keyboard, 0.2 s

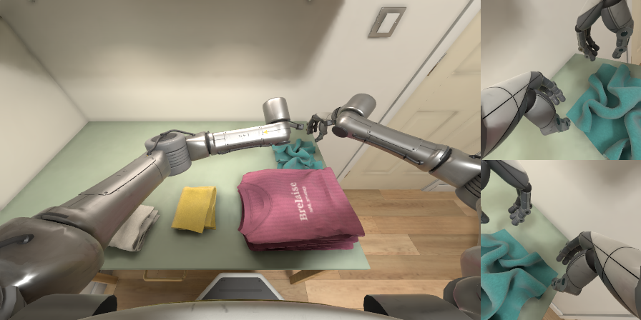R 330 501 580, -1 100 2, -25 -2 97, 38, tips 14 25 133, 25 79 135, 6 81 135, -11 81 131. L 162 502 564, 1 100 2, -30 2 -95, 38, tips 14 -25 134, 25 -78 135, 6 -80 135, -11 -82 131. Base. Head 0 49. Camera 1328, 0 76 66, 100 0 0

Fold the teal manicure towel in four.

R> a2 f10 w7 e1 z5 thumb 0 -4 1 index 0 2 1 middle 0 1 1 L> d4 f11 w6 q2 z5
